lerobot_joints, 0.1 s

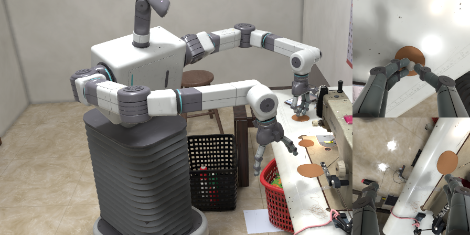R joints 112 10 -96 73 100 -75 -14, 716 46 107, 5 20 -98, 25 95 21, 126, tips 0 -75 145, 12 73 147, -12 74 147. L joints -37 84 48 100 -94 85 -88, 478 533 30, 0 0 -100, -5 -100 0, 8, tips 0 14 145, 12 -11 147, -12 -12 147. Torso joints 136. Camera 1498 -986 901, -70 57 -43, 66 75 -9
{"right_j1.pos": 112.3, "right_j2.pos": 10.1, "right_j3.pos": -95.8, "right_j4.pos": 72.6, "right_j5.pos": 100.1, "right_j6.pos": -75.4, "right_j7.pos": -13.6, "right_grip.pos": 100, "right_thumb_x.pos": 0.0, "right_thumb_y.pos": -75.2, "right_thumb_z.pos": 145.4, "right_index_x.pos": 11.5, "right_index_y.pos": 73.5, "right_index_z.pos": 146.8, "right_middle_x.pos": -11.5, "right_middle_y.pos": 73.7, "right_middle_z.pos": 146.5, "left_j1.pos": -36.7, "left_j2.pos": 84.2, "left_j3.pos": 47.8, "left_j4.pos": 99.5, "left_j5.pos": -94.5, "left_j6.pos": 85.2, "left_j7.pos": -87.7, "left_grip.pos": 6, "left_thumb_x.pos": 0.0, "left_thumb_y.pos": 13.5, "left_thumb_z.pos": 145.1, "left_index_x.pos": 11.5, "left_index_y.pos": -11.2, "left_index_z.pos": 146.7, "left_middle_x.pos": -11.5, "left_middle_y.pos": -11.5, "left_middle_z.pos": 146.9, "t1.pos": 135.7}

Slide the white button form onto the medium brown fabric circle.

{"right_j1.pos": 112.3, "right_j2.pos": 10.1, "right_j3.pos": -95.8, "right_j4.pos": 72.6, "right_j5.pos": 100.1, "right_j6.pos": -75.4, "right_j7.pos": -13.6, "right_grip.pos": 100, "right_thumb_x.pos": 0.0, "right_thumb_y.pos": -74.9, "right_thumb_z.pos": 145.6, "right_index_x.pos": 11.5, "right_index_y.pos": 73.6, "right_index_z.pos": 146.8, "right_middle_x.pos": -11.5, "right_middle_y.pos": 73.2, "right_middle_z.pos": 146.9, "left_j1.pos": -36.9, "left_j2.pos": 84.3, "left_j3.pos": 47.4, "left_j4.pos": 99.4, "left_j5.pos": -94.4, "left_j6.pos": 84.5, "left_j7.pos": -87.7, "left_grip.pos": 0, "left_thumb_x.pos": 0.0, "left_thumb_y.pos": 7.8, "left_thumb_z.pos": 142.9, "left_index_x.pos": 11.5, "left_index_y.pos": -7.4, "left_index_z.pos": 145.3, "left_middle_x.pos": -11.5, "left_middle_y.pos": -6.9, "left_middle_z.pos": 145.4, "t1.pos": 135.7}
